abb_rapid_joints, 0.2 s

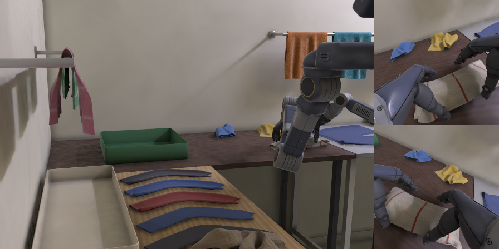R joints 28 42 -54 87 38 -69 30, 569 -53 39, -6 37 -93, 99 16 0, 96, tips 15 -12 123, 21 105 125, 4 106 126, -13 107 121, -29 105 102. L joints 11 28 -34 96 10 -78 44, 549 47 35, 5 -37 -93, -99 -16 1, 96, tips 15 12 123, 21 -106 124, 4 -106 125, -13 -107 122, -28 -105 102. Torso joints 474. Base. Camera -1116 980 468, 95 -25 -19, -26 -97 0
T_ROB_R: MoveAbsJ [28.0,41.9,-53.7,87.2,38.1,-69.0,30.1], vmax, fine, tool0;
T_ROB_R: g_MoveTo 96.0;
T_ROB_R: Set_thumb [15.4,-12.5,122.9];
T_ROB_R: Set_index [21.3,104.7,124.6];
T_ROB_R: Set_middle [4.3,105.8,125.7];
T_ROB_R: Set_ring [-12.6,107.1,121.4];
T_ROB_R: Set_little [-28.6,104.5,101.9];
T_ROB_L: MoveAbsJ [11.0,28.1,-34.0,96.2,10.1,-77.7,43.7], vmax, fine, tool0;
T_ROB_L: g_MoveTo 96.0;
T_ROB_L: Set_thumb [14.8,12.4,122.9];
T_ROB_L: Set_index [21.3,-106.0,123.7];
T_ROB_L: Set_middle [4.1,-106.5,125.0];
T_ROB_L: Set_ring [-12.8,-106.9,121.7];
T_ROB_L: Set_little [-28.5,-104.7,101.8];
Set_torso [474.4];
Set_base [0.0,0.0,0.0];

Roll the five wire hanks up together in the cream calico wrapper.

T_ROB_R: MoveAbsJ [28.7,40.5,-54.1,87.6,37.4,-68.3,29.5], vmax, fine, tool0;
T_ROB_R: Set_thumb [15.4,-12.7,123.3];
T_ROB_R: Set_index [21.3,106.3,124.7];
T_ROB_R: Set_middle [4.3,106.0,125.7];
T_ROB_R: Set_ring [-12.5,107.1,121.4];
T_ROB_R: Set_little [-28.5,104.7,101.8];
T_ROB_L: MoveAbsJ [11.2,26.7,-34.2,96.4,9.5,-76.7,43.5], vmax, fine, tool0;
T_ROB_L: Set_thumb [14.8,12.1,122.4];
T_ROB_L: Set_middle [4.1,-106.8,124.9];
T_ROB_L: Set_ring [-12.7,-106.8,121.7];
T_ROB_L: Set_little [-28.4,-104.8,101.7];
Set_base [0.1,0.1,0.0];
